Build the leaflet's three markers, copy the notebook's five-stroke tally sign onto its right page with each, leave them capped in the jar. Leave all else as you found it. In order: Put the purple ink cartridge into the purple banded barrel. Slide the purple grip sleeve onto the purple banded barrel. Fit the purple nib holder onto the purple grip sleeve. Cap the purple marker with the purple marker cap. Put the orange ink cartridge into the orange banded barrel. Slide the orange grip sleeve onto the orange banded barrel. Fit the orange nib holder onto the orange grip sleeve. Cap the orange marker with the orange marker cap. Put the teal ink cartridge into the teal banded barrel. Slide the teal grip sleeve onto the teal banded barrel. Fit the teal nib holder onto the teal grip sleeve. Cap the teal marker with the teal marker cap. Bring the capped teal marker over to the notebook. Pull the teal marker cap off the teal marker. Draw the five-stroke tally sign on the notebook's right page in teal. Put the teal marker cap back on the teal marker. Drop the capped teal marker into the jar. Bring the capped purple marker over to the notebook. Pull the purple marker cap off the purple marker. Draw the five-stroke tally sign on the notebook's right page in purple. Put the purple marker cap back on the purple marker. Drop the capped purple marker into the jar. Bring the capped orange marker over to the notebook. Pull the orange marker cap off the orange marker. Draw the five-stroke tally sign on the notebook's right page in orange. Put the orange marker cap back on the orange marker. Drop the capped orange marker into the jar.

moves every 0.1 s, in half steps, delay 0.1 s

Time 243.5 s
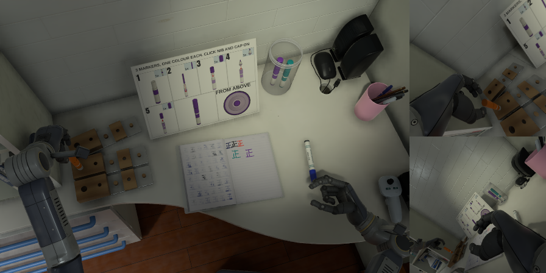C567 R573748313400494507507496600029t515525624i524569625m506569626r490540566l479539560e575744225 L409741340500600500520500402031t515476625i524430626m506430626r490459566l479461560e435723248

hold
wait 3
L505498497
hold
hold
hold
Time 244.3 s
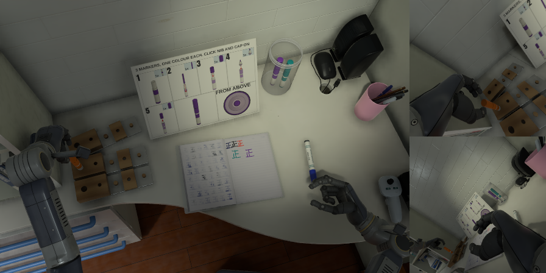C567 R573748313400494507507496600029t515525624i524569625m506569626r490540566l479539560e575744225 L410741340500600500520500402031t515476625i524430626m506430626r490459566l479461560e435722247

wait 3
L501510498
L501524498
L501530496501498498500
L501528496
L501516498
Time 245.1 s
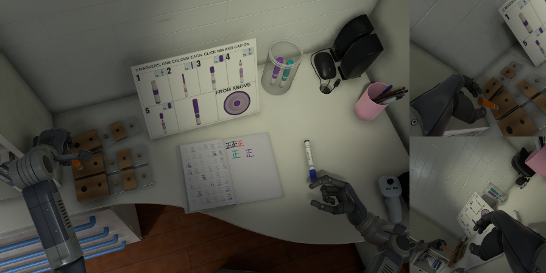C567 R573748313400494507507496600029t515525624i524569625m506569626r490540566l479539560e575744225 L410747339501600500521500402031t515476625i524430626m506430626r490459566l479461560e436724246

hold
hold
Lt500494500i500506500m500505500
Lt500493500i500507500m500506500
Lt500493500i500507500m500506500
Lt500494500i500507500m500506500
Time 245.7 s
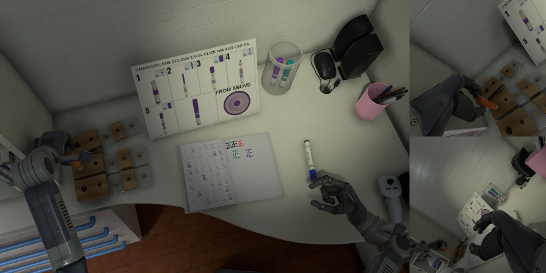C567 R573748313400494507507496600029t515525624i524569625m506569626r490540566l479539560e575744225 L410748340501600500521500402021t515471625i524435626m506435626r490459566l479461560e437725246

Lt500495500i500507500m500506500
Lt500495500i500507500m500506500
Lt500498499i499503499m500501499
Lt501492497i499504498m500502498r500500499l500500499
Lt501489497i498504498m500503498r500500497l500500497
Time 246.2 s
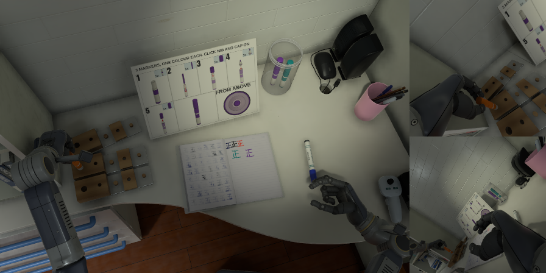C567 R573748313400494507507496600029t515525624i524569625m506569626r490540566l479539560e575744225 L410748340501600500521500402013t515469625i524441626m507440626r490459566l479461560e437725246

hold
Lt501491498r500500497l501500497
Li499506498r500500497l501500498
hold
R498500499t500497500i500502500m500502500 L501494496r500500497l500500498
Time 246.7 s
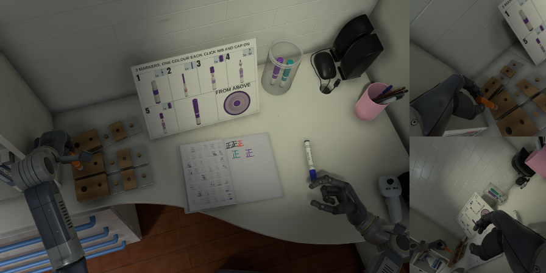C567 R573748313400494507507496600029t515525624i524569625m506569626r490540566l479539560e575744225 L410748340501600500521500402012t515467625i524440626m507440625r490460562l479461555e437725246

R482510511 L501476496
R464520526497500501500t500498500i500502500 L501456498
R448526535497498503500 L503448499r500499498l500499499
R439530543497498503500 L509450499500502500500
R436532546497500503500 L541468497500512500500e494492498
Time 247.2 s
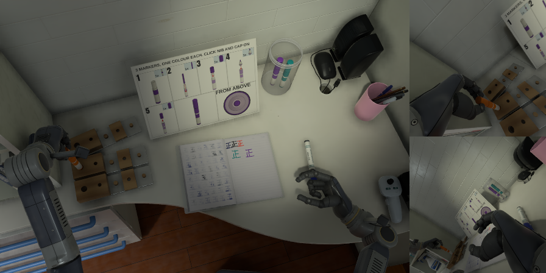C567 R564753319400493505506497600034t515522624i524571625m507571626r490540566l479539560e577744224 L410740339501600500521500402012t515467625i524441626m507440625r490459559l479460553e435723247

R437532542 L578488494500522500500e509508492
R454526531497502501500 L598498491500528500500r500499499l500499499e518520491
R470518521 L602500490500530500500e518520496
R481510513 L602500490500530500500e517518499
R490506505498500499500 L602498490501528498500e516516503
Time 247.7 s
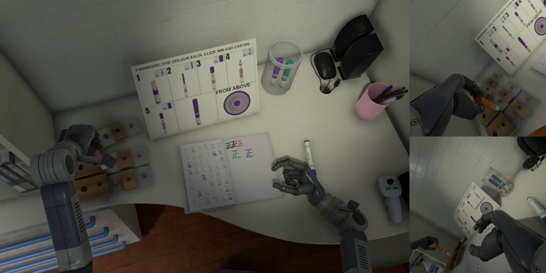C567 R551759329401491505505499600034t515522624i524571625m506571626r490540566l479539560e590746226 L432737338500600500498500400012t515467625i524441626m507440625r490458557l478459552e437725246

L604498491501530498500e515512505
L604500491498530499500
L602498490498530499500
L602498490500530500500
L602498492501528498500
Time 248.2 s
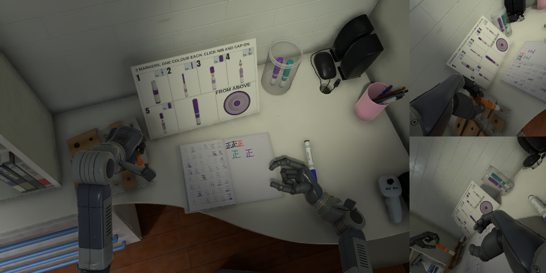C567 R550760329400492505505500600034t515522624i524571625m506571626r490540566l479539560e593746226 L460737336500600500471500404012t515467625i524441626m507440625r490458557l478459552e442728248

L604498491501528498500e507502523
L604498491500530500500e504498527
L602500492500530500500e508496532
L602500492501530498500e511496537
L602498490501528498500
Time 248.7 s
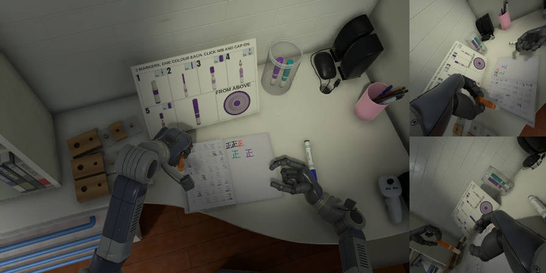C567 R550760329401492506506500600034t515522624i524571625m506571626r490540566l479539560e592746226 L488737334500600500445500416012t515467625i524441626m507440625r490458557l478459552e444729255

L602498490500528500500
L602498490500530500500
L602500490501530498500
L602500490501530498500e521484556
L602500492500528500500e524480561
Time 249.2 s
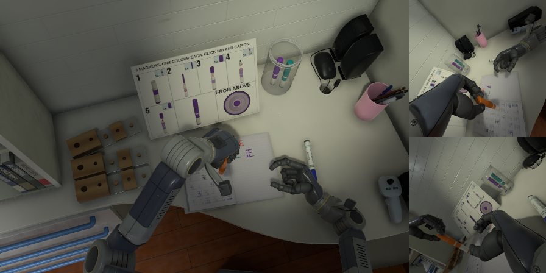C567 R550760329401492506506500600034t515522624i524571625m506571626r490540566l479539560e592746226 L516738332501600499424500435012t515467625i524441626m507440625r490458557l478459552e449727268

L600498491500528500500e532480561
L594498491501526498500e537482554
L578500493501522498500
L546514494501514498500
L516526497
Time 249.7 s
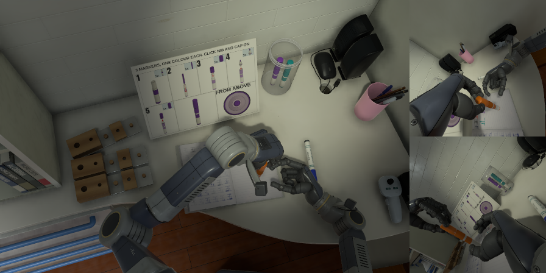C567 R550760329401492506506500600034t515522624i524571625m506571626r490540566l479539560e592746226 L540738330500600499411500454012t515467625i524441626m507440625r490458557l478459552e457722283

L501530498
L497526497
L499518497
L501508498
L501502498
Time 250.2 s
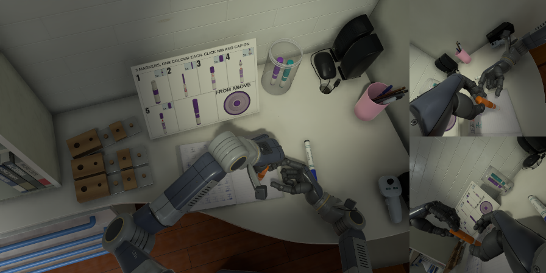C567 R550760329401492506506500600034t515522624i524571625m507571626r490540566l479539560e592746226 L541745330501600499411500455012t515467625i524441626m507440625r490458557l478459552e459725280

hold
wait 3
L499500497
hold
hold
hold
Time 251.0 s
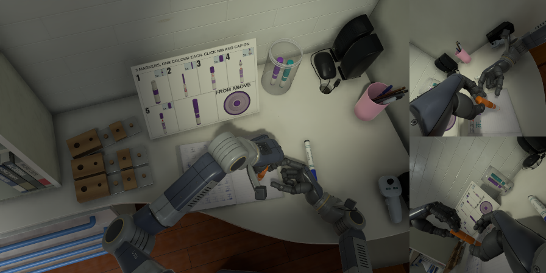C567 R550760329401492506506500600034t515522624i524571625m507571626r490540566l479539560e592746226 L540745330501600499411500455012t515467625i524441626m507440625r490458557l478459552e459725280

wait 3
R485498499
R468496500501502503500
R461496502 Lt500491497i499505499m499503499
R464496501
R479498499
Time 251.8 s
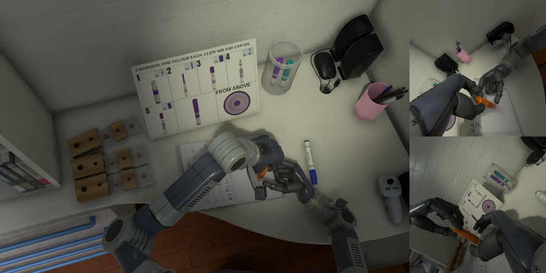C567 R544759330401491506506500600034t515522624i524571625m507571626r490540566l479539560e593746226 L540745330501600499411500455012t515467625i524440626m506440625r490458557l478459552e459725280

hold
hold
Rt500505500i500496500m500495500
Ri500495500m500494500
Rt500505500i500495500m500494500
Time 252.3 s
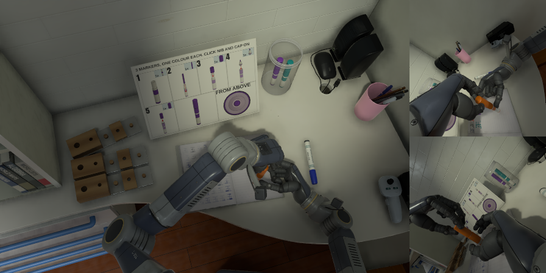C567 R542759330401491506506500600027t515526624i524568625m506567626r490540566l479539560e594746226 L540745330501600499411500455012t514467624i524440626m506440626r490458557l478459552e459725280

Rt500504500i500495500m500494500
Rt500504500i500495500m500494500
Rt500504500i500495500m500494500
Rt500504500i500495500m500494500
Rt500499500i500495500m500499499
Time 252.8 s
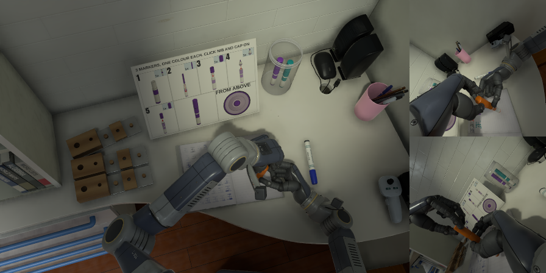C567 R542759330401491506506500600016t515530625i524561626m507560626r490540566l479539560e594746226 L540745330501600499411500455012t514467624i524440626m506440626r490458557l478459552e459725280

hold
Rt500507498i499498499m500496498l500500499
Rt501513497i499497499m499493498r500500497l500500498
Rt501516496i499496498m499492498l501500497
Ri499495498r500500497
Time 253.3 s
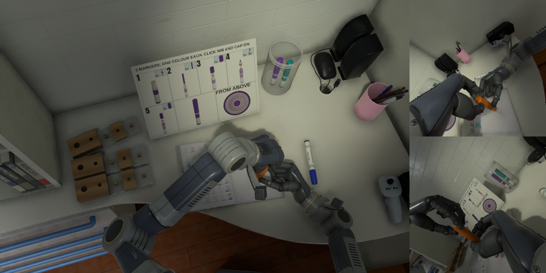C567 R542759330401491506506500600013t515531624i524560626m506558625r490540564l479539558e594746226 L540745330501600499411500455012t514466624i524440626m506440626r490458557l478459552e459725280

Ri499494498m500492497r500500497l501501497 Lt502493498
Rr500500497
Rr500500497l500500498
Rr500500497l500500498
Rt501516495i499493498m499491496l500500498 Lt501490497i499508497m500505498
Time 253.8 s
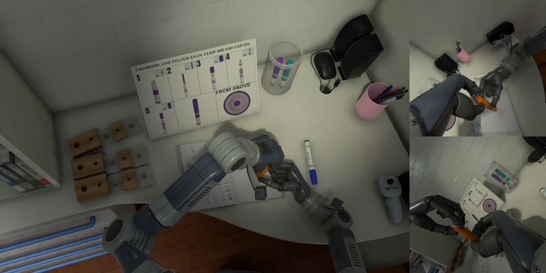C567 R542759330401491506506500600012t515531624i524559625m507558626r490540560l479539554e594746226 L540745330501600499411500455012t515467624i524440626m506440626r490458557l478459552e459725280

Rt502523492i498489496m499488494r500501498l500501498 Lt502483495i498511496m500508497
Rt502524491m499487493 Lt503476491i497514494m500511495
Rt502525491i498489496r500501498l500501499 Lt503475491r499499499
Rm498487494r499501499l500501499 Li497514495l500500499
L501492498
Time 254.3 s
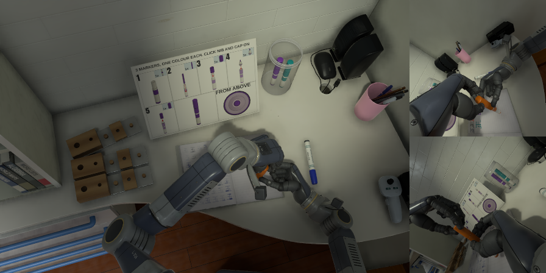C567 R542759330401491506506500600011t515532624i523559625m507557625r491541557l479541552e594746226 L540745330501600499411500455010t514466624i524441626m506441625r490458557l478459552e459725280

L501486498m499511495
Rr500501499l500501499 L501482498
L501478498
Rt500523491i498489496m501487494r500501499 L501458498
Rt501506498i499495499m501498500r500501500 L501446498
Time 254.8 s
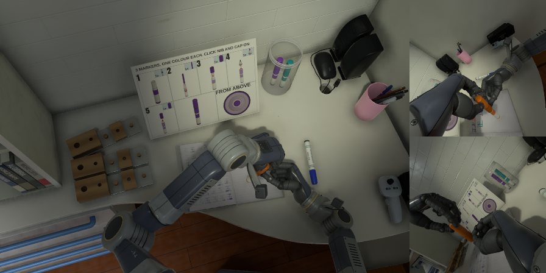C567 R542759330401491507507500600000t516546620i523554624m505549622r490542556l478542551e594746226 L540741330501600499411500455009t514465624i525440626m505441625r490457556l478459551e458724281

Rt500500501i500498499m501501501r500501501l501499501 L501460498
Rt499489504i501499501m500502503r500498510l501497509 Lt504477491i497516494
L501498498
Ri501498501
Rt499501500i500499500
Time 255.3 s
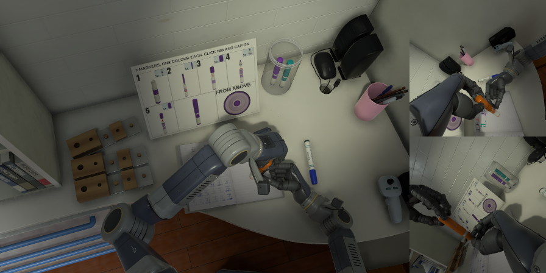C567 R542759330401491506506500600000t516536624i524553625m506550625r490540565l479539559e594746226 L540735330501600499411500455008t514465624i526441626m505441625r490457556l478459551e458721285

Rt501512496i499496498m500496498r500500499l500500499
Rt502521492i498493496m499492495r500500497l500500497
Rt502522491i498491496m499491495l501500497
Rt502517493i498493497r500500497l501501497 Lt504479492i495514494m501509496r500499499
Rt501509497i499496499m501497499r500500497l501501497 Lt504482494i496513495m501508497
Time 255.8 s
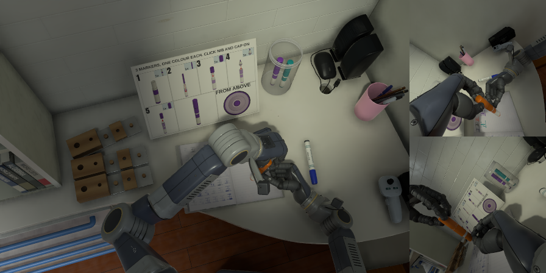C567 R542759330401491506506500600000t516545622i524552624m505547623r490540563l479539557e594746226 L540735330501600499411500455009t514465624i526441626m505441625r490457556l478459551e458721285

Rt500502499i499498499m501500500 Lt504484495i496512495m500507497
Rt499500500m501501500r500501497l500500498 Lt503486495i497512495m500506497
Rt499503499i499497499m500499499l500501499 Lt503486496i497511496
Rt500505498l500501499 Lt502487496m500504498
Rt500503499i500498499m500499500 Lt502487496
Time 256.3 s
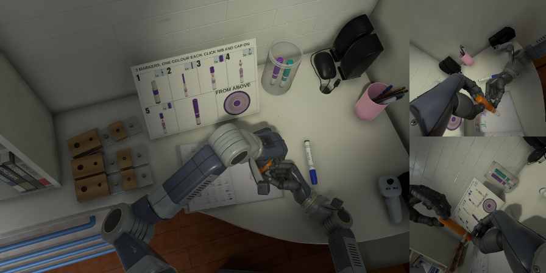C567 R542759330401491506506500600000t516543623i523552625m506548623r490541559l479540554e594746226 L540735330501600499411500455010t515466625i525441626m506442625r490457556l478459551e458721285

Rt500504499i499497499r500501500
Rm500498500 Lt502488496
R514500496t499500500i500501500m500503500r500500501l500500501
R528500497t499490501i501510501m500513501r500500502l500500502
R535500497t499481501i502518501m501518501r500497504l500500503
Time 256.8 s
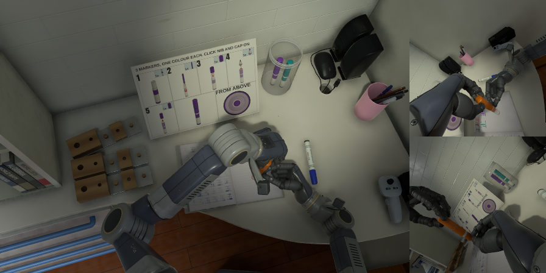C567 R545760330401491506507500600000t516542623i524555625m506552624r490541560l479541554e593746226 L540735330501600499411500455010t515466624i525441626m506441625r490457556l478459551e458721285

R533500496501498498500t499481501i500516500m500520501r500497504l500498505
R524500498r500498503l501498503
R513500498500500500500r500500502l500499503
R507498498i500501500
Rr500501501l500500501 Lm501503499
